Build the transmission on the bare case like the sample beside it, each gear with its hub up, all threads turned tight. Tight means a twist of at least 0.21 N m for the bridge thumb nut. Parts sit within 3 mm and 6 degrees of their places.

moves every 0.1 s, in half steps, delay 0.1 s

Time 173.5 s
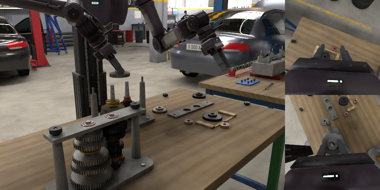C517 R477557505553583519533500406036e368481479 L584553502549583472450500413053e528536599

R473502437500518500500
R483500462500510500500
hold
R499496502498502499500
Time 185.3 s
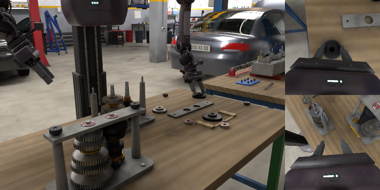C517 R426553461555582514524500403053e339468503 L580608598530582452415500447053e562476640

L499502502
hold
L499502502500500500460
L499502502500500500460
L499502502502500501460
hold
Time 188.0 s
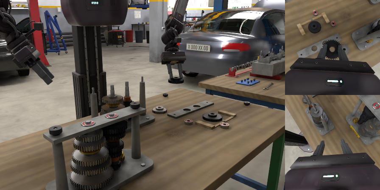C517 R426553461555582514524500403053e339468503 L539572546510583445401500483036e562471642

L438456428497516501500
L438456428499516502500
L440454429500516500500
L437458430500516500500e521524391
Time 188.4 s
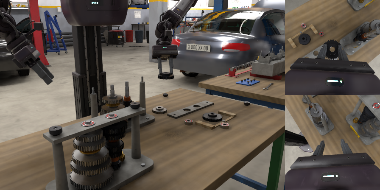C517 R426553461555582514524500403053e339468503 L526563530503583444400500495036e568479628

L433464432500516500500e513522384
R499498502 L424474440498518499500e502522387
L410488455498520499500e492528393
L403500467499522502500e481530403
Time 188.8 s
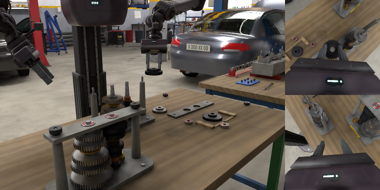C517 R426554460555582514524500403053e339468503 L510556514496583444400500508036e570484603

L402506474499520502500
L414508481500518500500
L436506487500514500500
L462502494499508502500
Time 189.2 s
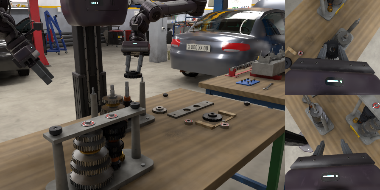C517 R426554460555582514524500403053e339468503 L487558506486583446403500525036e564492580

L486500501
hold
hold
hold
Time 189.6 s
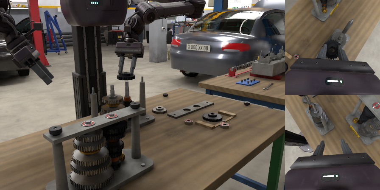C517 R426553461555582514524500403053e339468503 L484558506485583446404500527036e563493579

hold
hold
hold
L502496504
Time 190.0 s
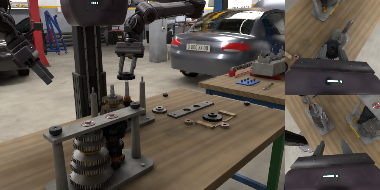C517 R426554460555582514524500403053e339468503 L484558506485583446404500527036e563493579

hold
hold
hold
L501512505
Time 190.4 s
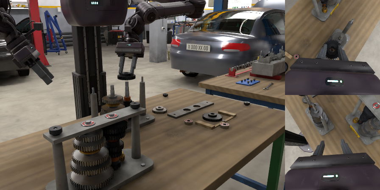C517 R426553460555582514524500403053e339468503 L484558506485583446404500527036e563493579

L503530507
L503540507
L501544505
L501544503
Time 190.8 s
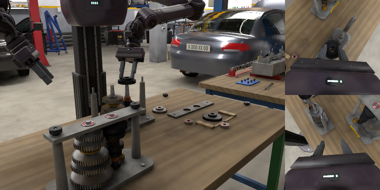C517 R426554460555582514524500403053e339468503 L485564506485583446404500527036e563495581

L501540503
L500530504
L500522504
L501520503
